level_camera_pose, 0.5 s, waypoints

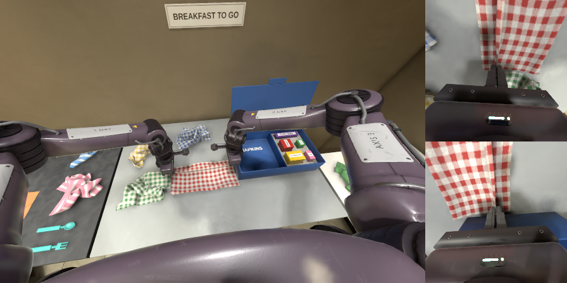R 92 642 359, -1 100 -1, -14 1 99, 2. L -197 642 312, 0 100 0, 14 0 -99, 2. Base. Head -8 52. Camera 671, 0 79 61, 100 0 0
R523661340499600499486501599002 L451661328500600500514500401002 B500500500 E500500

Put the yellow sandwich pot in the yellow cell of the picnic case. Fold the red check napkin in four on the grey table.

R523663340499600500486500599003 L451663329500600500514500401000
